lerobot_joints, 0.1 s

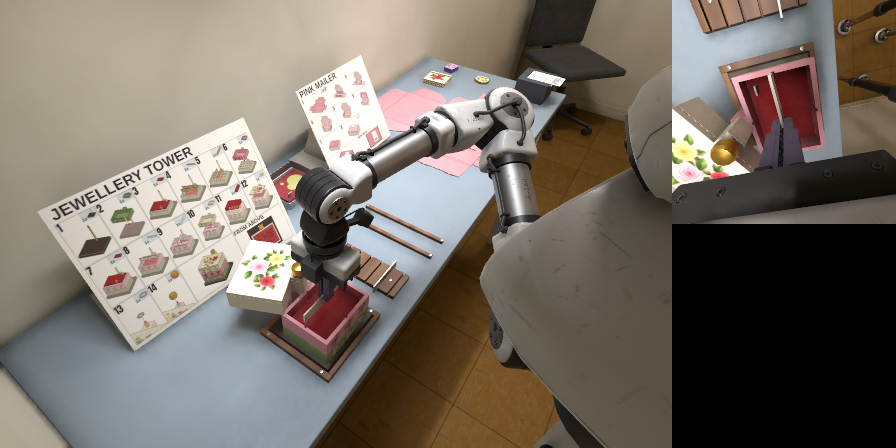R joints 37 112 -75 132 117 -86 165, 508 187 919, -1 0 -100, -92 -38 1, 2. Torso joints 531. Base. Camera 112 413 1525, 62 -38 -69, -51 -86 1
{"j1.pos": 37.2, "j2.pos": 111.9, "j3.pos": -75.0, "j4.pos": 132.4, "j5.pos": 116.6, "j6.pos": -85.9, "j7.pos": 164.6, "grip.pos": 2, "t1.pos": 531.1, "forward.pos": 0.0, "left.pos": 0.0, "turn_left.pos": 0.0}

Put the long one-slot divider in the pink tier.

{"j1.pos": 37.2, "j2.pos": 111.6, "j3.pos": -75.5, "j4.pos": 132.7, "j5.pos": 116.1, "j6.pos": -85.5, "j7.pos": 164.8, "grip.pos": 0, "t1.pos": 531.2, "forward.pos": -0.2, "left.pos": -0.1, "turn_left.pos": 0.0}
